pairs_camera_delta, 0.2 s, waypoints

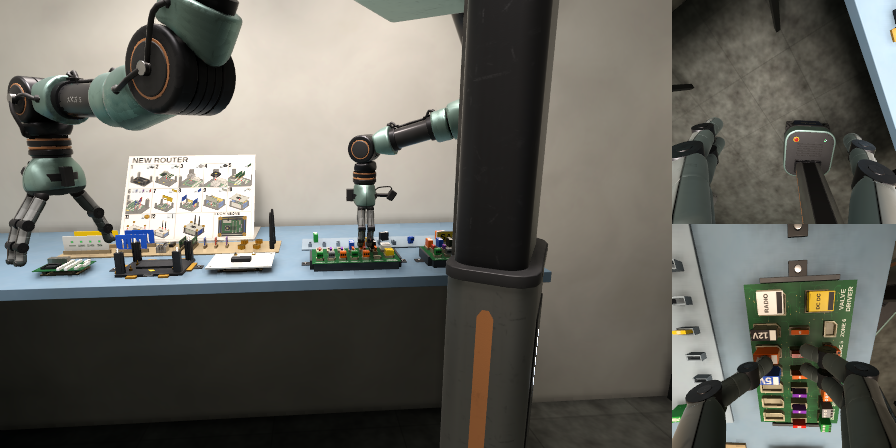R 72 38 1091, 0 97 26, 8 26 -96, 29, tips 0 -21 143, 12 25 147, -12 25 147. L -457 35 699, 1 98 22, 49 -19 85, 126, tips 0 75 145, 12 -74 147, -12 -74 147. Base. Camera 334, -1 -98 -21

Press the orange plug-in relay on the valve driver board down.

R: position x=+2 y=+4 z=-4 rotation rx=-2.2 ry=+0.3 rz=-0.6 grip=+11 thumb thumb_x=+0 thumb_y=-11 thumb_z=+6 index index_x=+0 index_y=+0 index_z=+0 middle middle_x=+0 middle_y=+0 middle_z=+0 | L: position x=+0 y=-1 z=+2 rotation rx=-0.2 ry=+0.0 rz=+0.0 | base forward=+0 left=+0 turn_left=+0.0
